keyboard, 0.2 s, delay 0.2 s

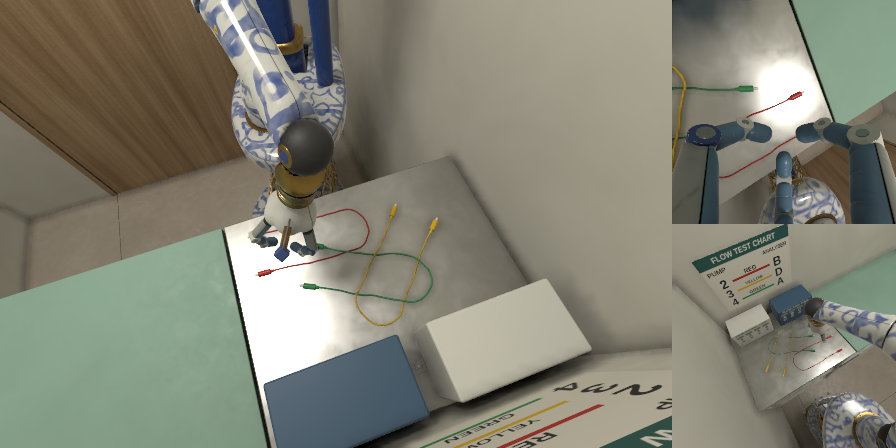R -125 587 243, -28 95 -13, -78 -15 61, 30, tips 0 -23 132, 20 11 133, -20 11 133. Base. Camera 731, -4 90 43, 100 4 0

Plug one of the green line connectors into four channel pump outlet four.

> d6 f9 s6 e8
